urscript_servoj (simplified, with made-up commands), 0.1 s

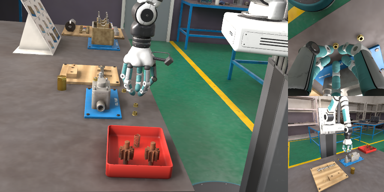R joints -18 36 126 0 17 -2, 439 127 61, 0 0 -100, 94 35 0, 26, tips 0 -22 146, 20 -6 147, 13 17 147, -12 17 146, -20 -7 146. Torso joints 715. Camera 346 1198 441, 6 -94 -35, -99 -10 9
servoj([-0.3226, 0.6364, 2.2039, -0.0040, 0.2977, -0.0351])
rq_move(212)
set_thumb([0.000, -0.022, 0.146])
set_index([0.020, -0.006, 0.147])
set_middle([0.013, 0.017, 0.147])
set_ring([-0.012, 0.017, 0.146])
set_little([-0.020, -0.007, 0.146])
set_torso([0.715])

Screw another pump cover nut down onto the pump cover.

servoj([-0.3219, 0.6563, 2.1959, -0.0041, 0.2864, -0.0323])
rq_move(213)
